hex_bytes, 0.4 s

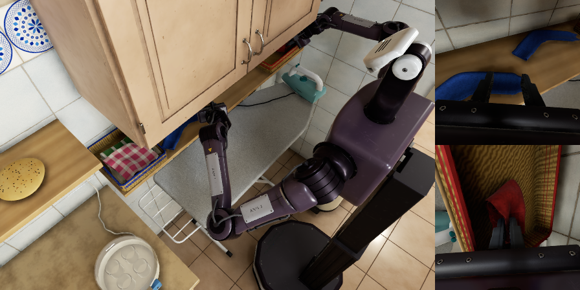R 339 973 1341, -48 77 43, -56 -64 52, 7. L -59 911 850, -26 50 83, 96 0 29, 44. Base. Camera 2140, -1 81 58, 100 2 0

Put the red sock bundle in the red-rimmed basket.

8047FC7FE7FA7FC7FBDB580080080080080080098F800800800
